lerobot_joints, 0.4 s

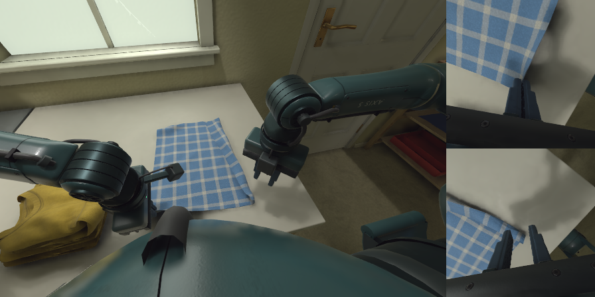R joints 94 53 -92 140 -89 89 132, 295 -167 877, 2 0 -100, -71 -71 -1, 26. L joints 107 34 -114 140 80 -72 16, 292 107 837, 14 0 -99, -99 0 -14, 2. Torso joints 302. Base. Head -14 49. Camera 105 -19 1228, 64 -16 -75, -24 -97 0
{"right_j1.pos": 94.1, "right_j2.pos": 53.0, "right_j3.pos": -92.4, "right_j4.pos": 139.6, "right_j5.pos": -89.0, "right_j6.pos": 88.8, "right_j7.pos": 131.5, "right_grip.pos": 24, "left_j1.pos": 106.7, "left_j2.pos": 33.6, "left_j3.pos": -114.3, "left_j4.pos": 139.5, "left_j5.pos": 79.9, "left_j6.pos": -72.0, "left_j7.pos": 16.0, "left_grip.pos": 2, "t1.pos": 302.3, "forward.pos": 0.0, "left.pos": 0.0, "turn_left.pos": 0.0, "pan.pos": -13.7, "tilt.pos": 48.6}

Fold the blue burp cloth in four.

{"right_j1.pos": 95.7, "right_j2.pos": 50.0, "right_j3.pos": -93.1, "right_j4.pos": 135.2, "right_j5.pos": -90.1, "right_j6.pos": 88.3, "right_j7.pos": 115.9, "right_grip.pos": 24, "left_j1.pos": 106.7, "left_j2.pos": 33.6, "left_j3.pos": -114.3, "left_j4.pos": 139.5, "left_j5.pos": 79.9, "left_j6.pos": -72.0, "left_j7.pos": 15.9, "left_grip.pos": 0, "t1.pos": 302.5, "forward.pos": 0.0, "left.pos": 0.1, "turn_left.pos": 0.0, "pan.pos": -13.8, "tilt.pos": 48.5}
